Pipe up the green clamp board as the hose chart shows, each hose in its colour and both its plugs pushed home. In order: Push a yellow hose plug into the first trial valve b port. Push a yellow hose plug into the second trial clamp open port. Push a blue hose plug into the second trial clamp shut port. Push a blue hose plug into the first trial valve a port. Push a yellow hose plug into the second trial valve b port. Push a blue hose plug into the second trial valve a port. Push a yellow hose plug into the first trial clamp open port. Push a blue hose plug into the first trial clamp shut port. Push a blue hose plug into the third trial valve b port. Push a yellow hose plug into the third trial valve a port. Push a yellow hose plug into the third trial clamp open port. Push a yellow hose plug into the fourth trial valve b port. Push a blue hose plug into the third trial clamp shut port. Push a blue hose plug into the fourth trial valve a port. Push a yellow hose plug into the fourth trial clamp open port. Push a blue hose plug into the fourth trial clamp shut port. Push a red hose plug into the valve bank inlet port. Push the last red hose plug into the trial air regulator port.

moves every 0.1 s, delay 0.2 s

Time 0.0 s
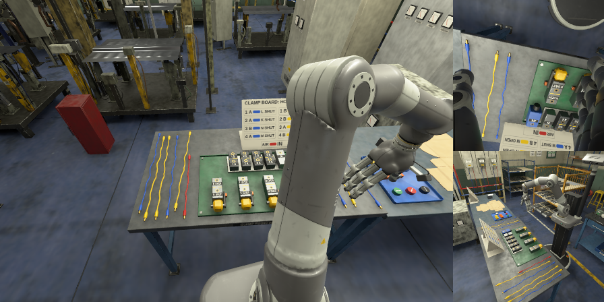C545 R627643348500600500402500478152t500408676i530590678m500590678r470590678e540541316 E487545

hold
R500498500
R500493500e500493500
R500485500e500485500
R500479500e500480500
R500475499e499478498
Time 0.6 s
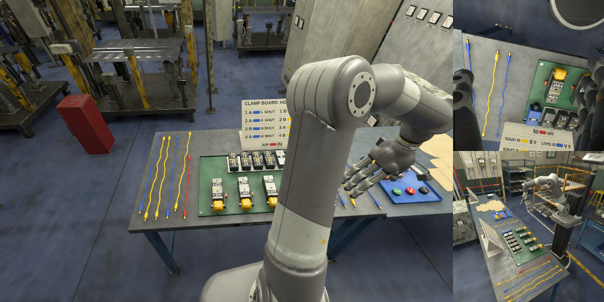C545 R627643348500600500402500478152t500408676i530590678m500590678r470590678e540542315 E487545

R500476500e499478498
R500479500e500480500
R500481500e500481501
R500481500e500481501
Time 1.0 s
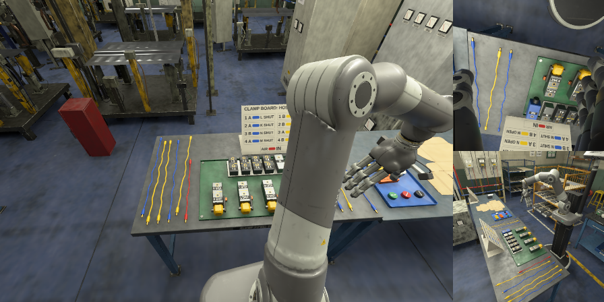C545 R627641348500600500402500478152t500408676i530590678m500590678r470590678e540540315 E487545

R500481500e500480500
R500480500e500480500
R500480500e500480500
R500480500e500480500
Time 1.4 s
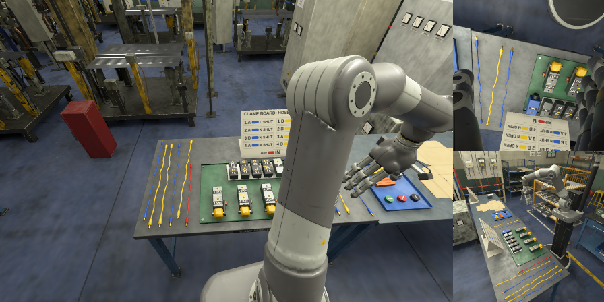C545 R627641348500600500402500478152t500408676i530590678m500590678r470590678e540541315 E487545

R500480500e500480500
R500483500e500481501
R500490500e501485503
hold
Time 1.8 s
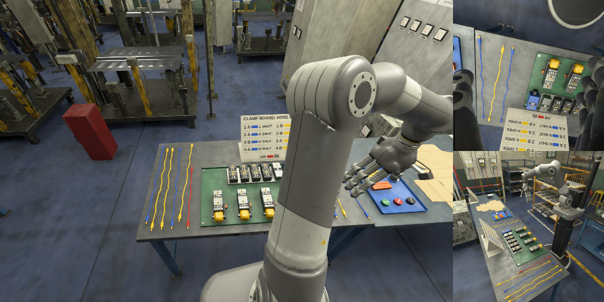C545 R627642348500600500402500478152t500408676i530590678m500590678r470590678e540541315 E487545

hold
hold
hold
hold
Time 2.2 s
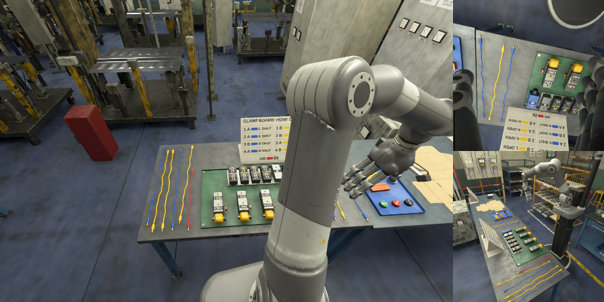C545 R627643348500600500402500478152t500408676i530590678m500590678r470590678e540541316 E487545

R500499500 B502500503
B510500514
B521501530
B528501540
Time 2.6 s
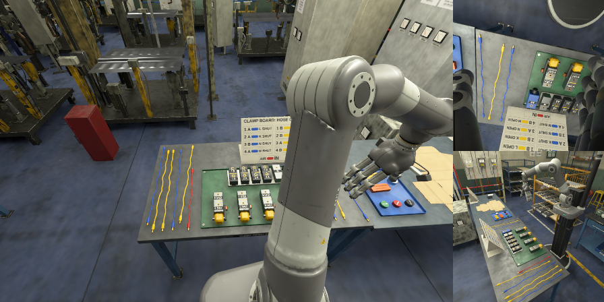C545 R627643348500600500402500478152t500408676i530590678m500590678r470590678e540541316 E487545

R497501505 B526501536
R499500500 B516500522
hold
R503498494
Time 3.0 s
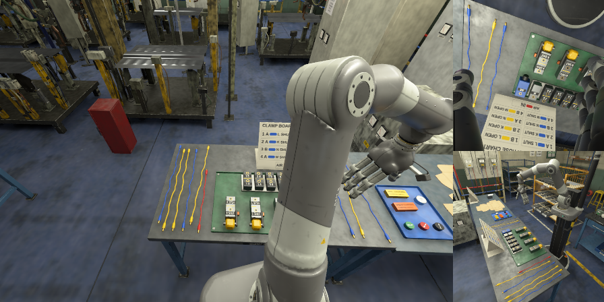C545 R627643348500600499402500478152t500408676i530590678m500590678r470590678e540541314 E487545

hold
hold
hold
hold
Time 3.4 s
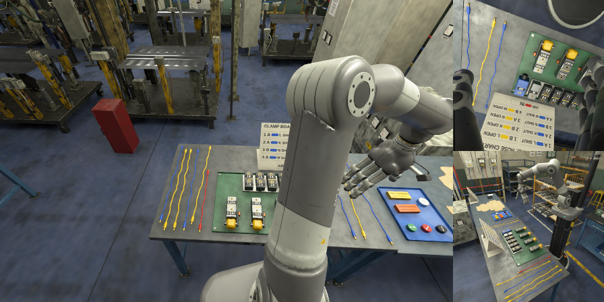C545 R627643348500600500402500478152t500408676i530590678m500590678r470590678e540541316 E487545

hold
Ri500503499r500503499
Ri500513494r500513494
Ri500520490r500520490
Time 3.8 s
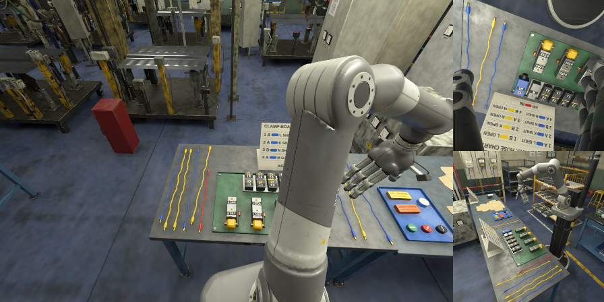C545 R627643348500600500402500478152t500408676i530591678m500590678r470591678e540541316 E487545

Ri500528483r500528483
R500500500i500521485r500521485
Ri500511491r500511491
Ri500505496r500505496
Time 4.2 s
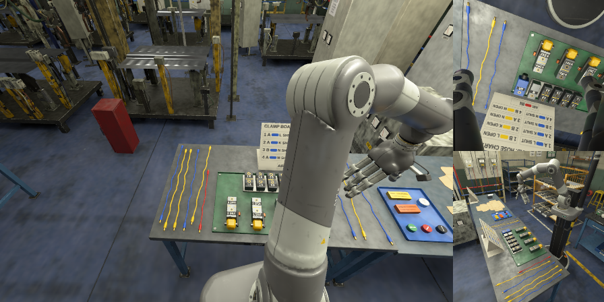C545 R627643348500600500402500478152t500407676i530619662m500590678r470619662e540541316 E487545

hold
Rt500501500i500507494m500499500r500507494
R500500500500498500500t500509500m500491500
R500501500500494500500t500512500m500488500
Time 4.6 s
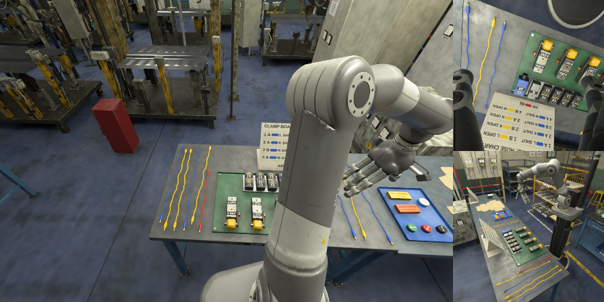C545 R627643348500600500402500478152t500408676i530622660m500590678r470622660e540541316 E487545

R500502500500489500500t500511499m500489499
R500503500500486500500t500509499m500490499
R499504501500484500500t500507500m500489500
R499504502499483500500t500507500m500488500
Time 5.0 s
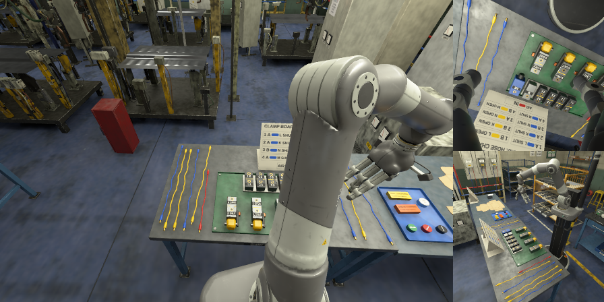C545 R627644348500600500407500464131t500421676i530625657m500575678r470625657e541540315 E487545

R498505502499482499500t500507500m500488500
R497505503500482499500t500507500m500488500
R497506503500482499500t500508500m500488500
R496506504499482500500t500508499m500488500
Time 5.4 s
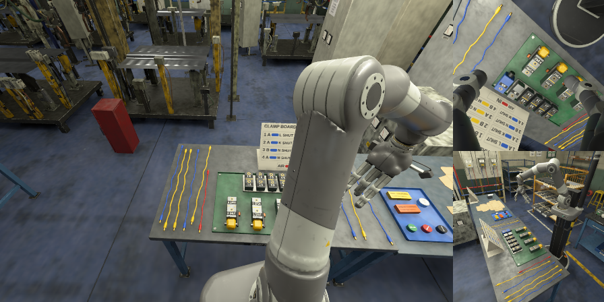C545 R627646349501600499420500440108t500429676i530625657m500560678r470625657e542540313 E487545

R495507505499482499500t500509499m500488497
R493508506499482499500t500509500m500488492
R491509507499482498500t500509500m500487486
R490510508499483498500t500510500m500488485
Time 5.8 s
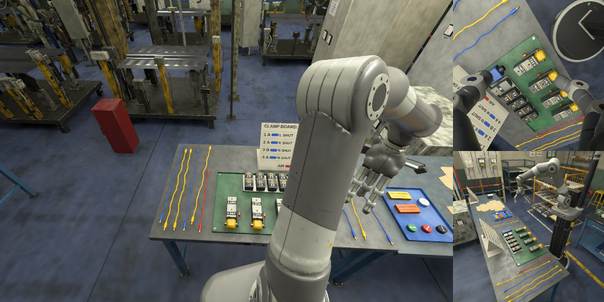C545 R625649351502600498437500422087t500437676i530625657m500547676r470625657e542539312 E487545

R488512511499483498500t500510500m500489490
R487513513499482497500t500510497m500490496
R483515514499482497500t500512490m500494499
R480516516499483496500t500512486m500495500
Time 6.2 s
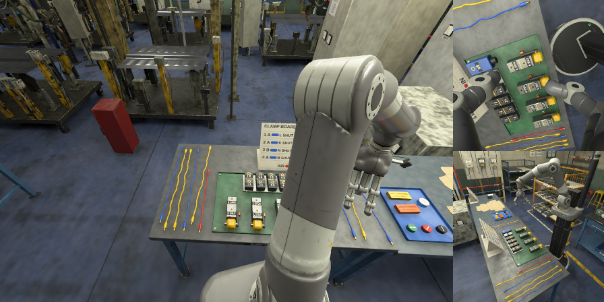C545 R620655356506600497464500407057t500449675i530625657m500530660r470625657e540539313 E487545

R478518518499483495500t500513485m500497500
R476519520500483495500t500511490
R474521521500483495500t500508495
R474522521500483494500t500506499e489503505
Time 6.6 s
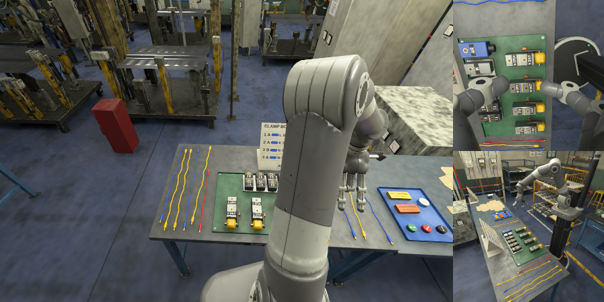C545 R612662363513599498487500401038t500464660i530625657m500525660r470625657e537540314 E487545

R473522522501483494500t500505501
R473521522501483494500t500504501
R473521521501483494500
R474520521502483494500
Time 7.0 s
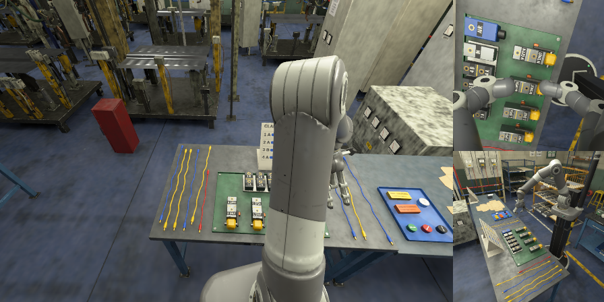C545 R599672374522597503517500401029t500472658i530625657m500525660r470625657e530542317 E487545

R477519518503483494500
R480517516503483495500
R481516514503483495500
R483515514503483495500
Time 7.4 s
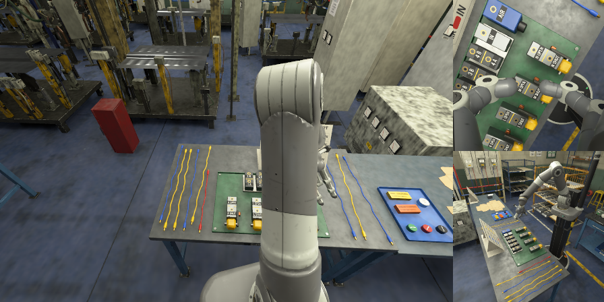C545 R589681383528595513542500409028t500473658i530625657m500524660r470625657e525544321 E487545

R484514512504483496500
R486513511504483496500
R488512509504483496500
R488511508504482497500
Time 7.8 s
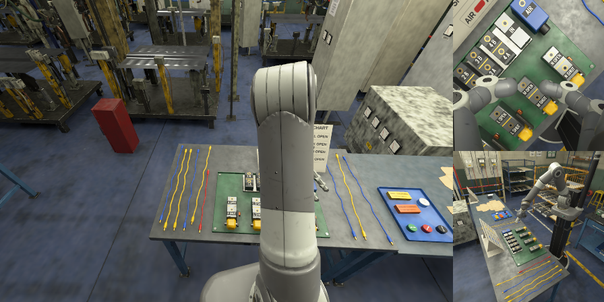C545 R582687388530592525565500424028t500473658i530625657m500524660r470625657e525546322 E487545

R489511507504482497500
R490510506504483498500
R490509505504483498500
R490508505505482498500
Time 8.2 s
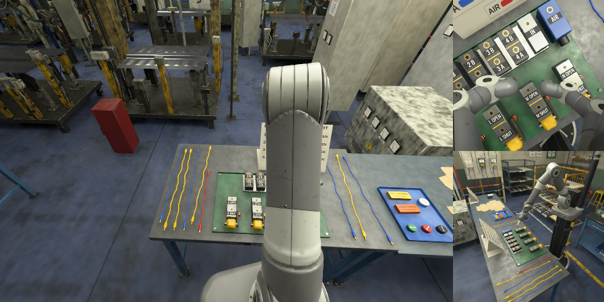C545 R577692392527589536581499441028t500473658i530625657m500524660r470625657e529546323 E487545

R490508503505482499500
R490508502505483499500e527503500
R490507501504483500500e525504500
R489507501504482500500
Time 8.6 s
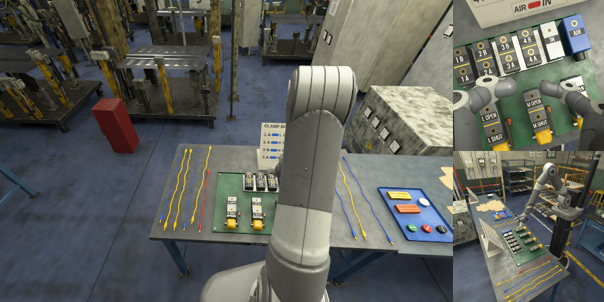C545 R572696394517585549595499468028t500473658i530625657m500524660r470625657e542547323 E487545

R489506499505482500500
R488505497505482500500
R486504494504482501500
R483503491504482501500
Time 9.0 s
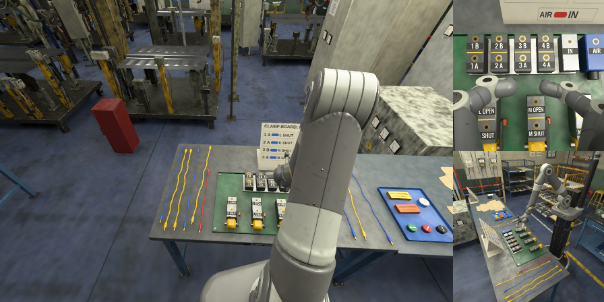C545 R566698394504582558600499495028t500473658i530625657m500524660r470625657e552549323 E487545

R479501487504483501500
R474498482504485502500
R472495479503488501500
R474494479502491501500
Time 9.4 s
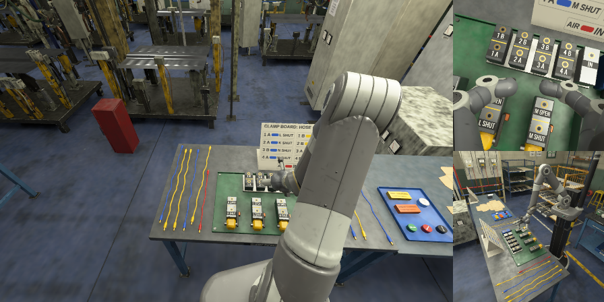C545 R556699389487578561598500520028t500473658i530625657m500524660r470625657e559549321 E487545

R479495482501495501500
R485495486
R491497491500499501500
hold
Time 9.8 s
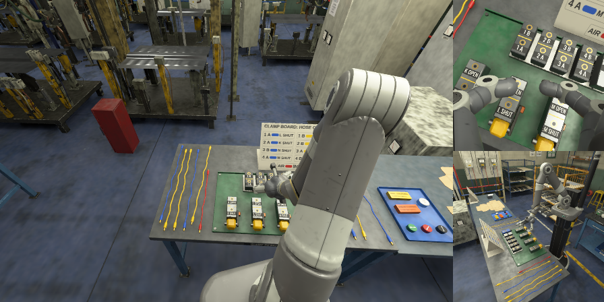C545 R547696381482577562596500528028t500473658i530625657m500524660r470625657e557546318 E487545

R500500500
hold
hold
R495503504499500499500
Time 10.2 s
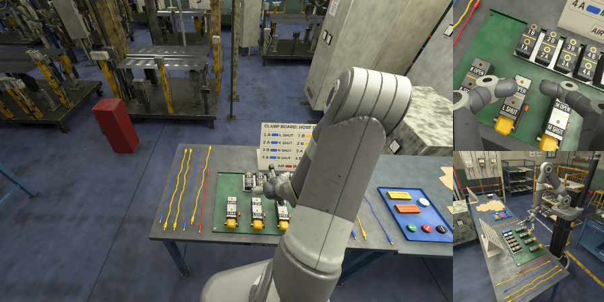C545 R546696380481576562596500529028t500473658i530625657m500524660r470625657e557546318 E487545

R489508512497501499500
R480513520495502498500e478507518
R472517524493503497500e468510523
R466519527492503497500e463512524
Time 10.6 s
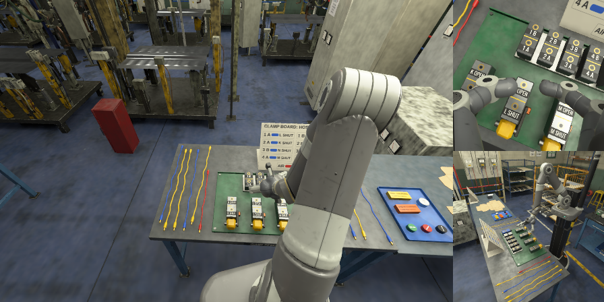C545 R541699385483579559596500528028t500473658i530625657m500524660r470625657e552548322 E487545

R462521527492504497500
R459521524491504497500
R456520521491504496500
R453517515491504496500
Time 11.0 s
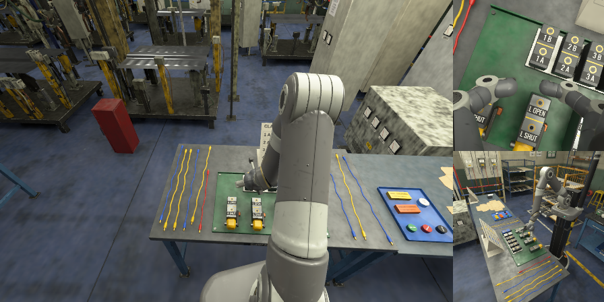C545 R527708395488586550597500524028t500473658i530625657m500524660r470625657e540553331 E487545

R451515507491504497500
R451512497491504497500
R452508488491504497500
R453504480492503497500
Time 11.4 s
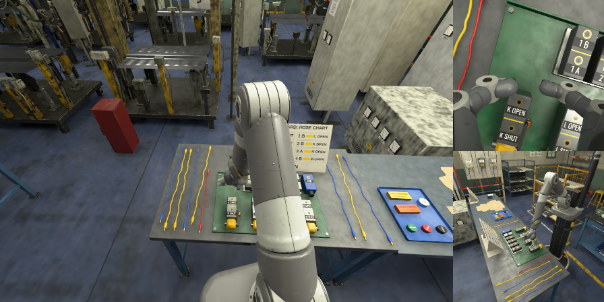C545 R507716400494592538598499518028t500473658i530625657m500524660r470625657e519560336 E487545

R455502473493503497500
R458501469494502498500
R460500468494502498500
R461500467494501498500e470500478
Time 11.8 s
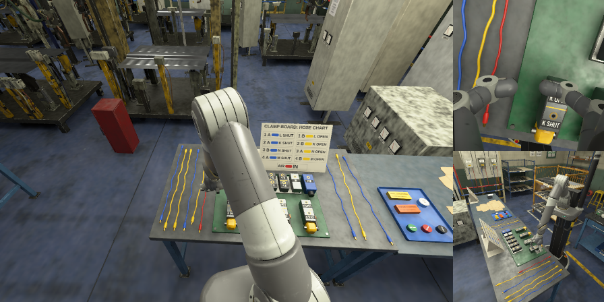C545 R484717389499597526599497513028t500473658i530625657m500524660r470625657e493562328 E487545

R460500466494501498500
R461502467493500498500
R459506470492499498500
R457511475491499498500
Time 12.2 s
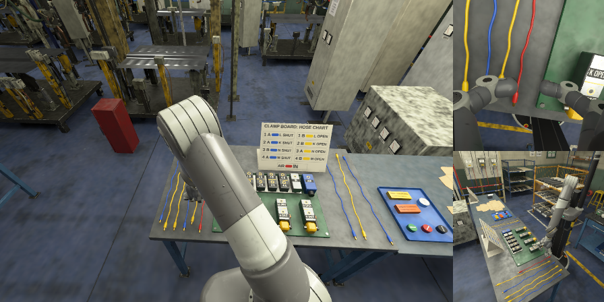C545 R467717374502599517599496511028t500473658i530625657m500524660r470625657e480562319 E487545

R455516481491499498500
R454518486491501498500
R453519489492503498500
R455519489494506498500e478531501
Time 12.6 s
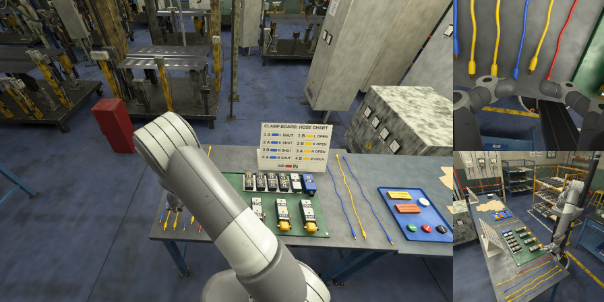C545 R447724365506600503599494512028t500473658i530625657m500524660r470625657e469571317 E487545

R458517489496509499500e480528498
R465517490498509500500
R473519491499508501500
R483520494499506501500
